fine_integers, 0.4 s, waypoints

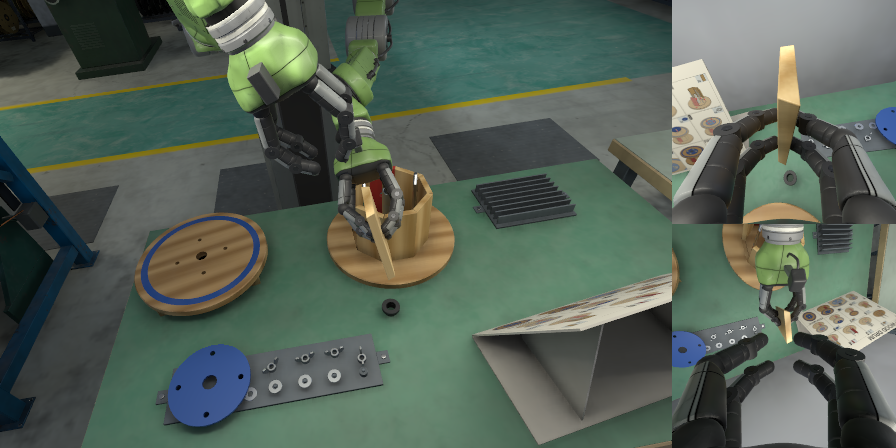R 668 -195 413, 12 38 -92, 40 83 39, 27, tips 18 -25 146, 18 19 146, -18 19 146, -18 -20 146. L 678 -131 251, 83 -23 -50, -37 -91 -20, 6, tips 18 11 146, 18 -11 146, -18 -11 146, -18 10 146. Base. Camera 1041 -330 660, -68 25 -68, 42 90 -9
66849,-19528,41283,6595,29730,6232,2743,1833,-2478,14632,1842,1865,14580,-1842,1855,14562,-1842,-1974,14603,67776,-13093,25127,26261,-6622,15570,567,1834,1066,14596,1842,-1101,14641,-1842,-1146,14583,-1842,1028,14587,0,0,0

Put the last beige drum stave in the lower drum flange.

67347,-18304,40155,7283,29441,5960,1481,1833,-2084,14586,1842,2124,14621,-1842,2108,14603,-1842,-2061,14642,68463,-11773,24863,26617,-9289,15839,0,1839,-958,13577,1842,2005,12841,-1842,1656,12981,-1842,-1875,12985,9,-5,1
